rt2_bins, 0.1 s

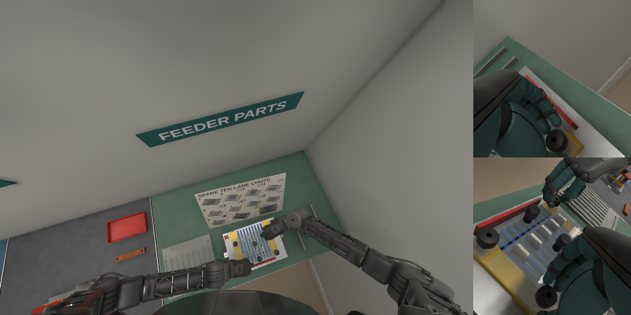R 168 -171 61, 1 0 -100, -51 86 0, 31, tips 15 23 124, 23 70 125, 6 69 125, -10 40 65. L 16 -23 60, 0 1 -100, -2 100 1, 31, tips 15 -23 124, 24 -70 125, 6 -69 125, -10 -40 65. Base. Head 0 69. Camera 216 0 992, 36 0 -93, 0 -100 0

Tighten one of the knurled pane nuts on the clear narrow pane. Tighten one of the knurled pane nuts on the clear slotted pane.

0 128 128 128 128 128 160 173 128 128 128 128 128 128 128 128 128 128 128 128 128 128 128 128 128 160 173 128 128 128 128 128 128 128 128 128 128 128 128 128 128 128 128 128
